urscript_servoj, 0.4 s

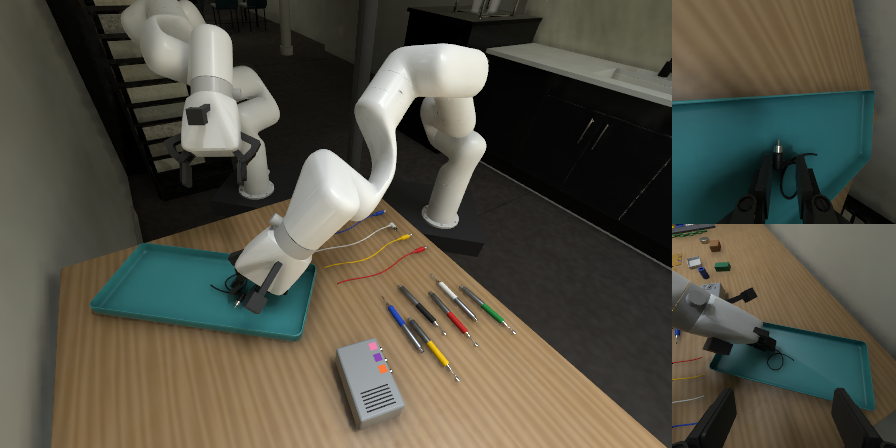R joints 66 -46 -43 144 -60 38 42, 495 -201 1083, 68 20 -71, 28 -96 0, 89. L joints 53 34 -24 90 59 43 -2, 609 -113 930, 16 -59 -79, -1 -80 60, 24. Camera 938 95 1413, -74 -10 -66, -18 98 5
servoj([1.1523, -0.8054, -0.7460, 2.5086, -1.0427, 0.6545, 0.7404]) # right
rq_move(1) # right
servoj([0.9235, 0.5912, -0.4241, 1.5644, 1.0375, 0.7440, -0.0330]) # left
rq_move(187) # left

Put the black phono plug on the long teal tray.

servoj([0.9320, 0.4551, -0.4698, 1.6089, 0.9372, 0.8184, 0.0313]) # left
